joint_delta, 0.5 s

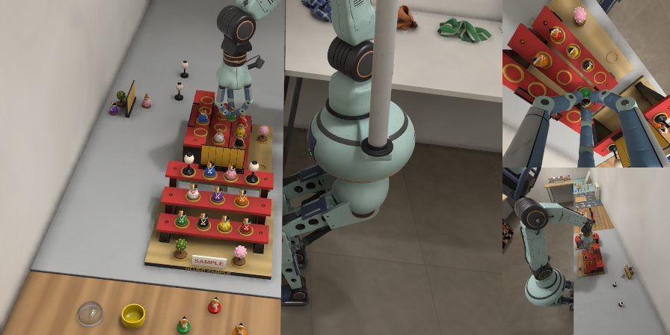R joints -35 4 117 -6 52 -66, 296 217 926, -5 -1 -100, -25 97 1, 13, tips 0 -15 146, 12 7 146, -12 7 146. Torso joints 171. Base. Camera 280 1530 1808, -3 -77 -63, -99 -5 11

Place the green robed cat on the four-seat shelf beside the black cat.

R457573556484375352487t500511494i488492493m513491492 B500500500
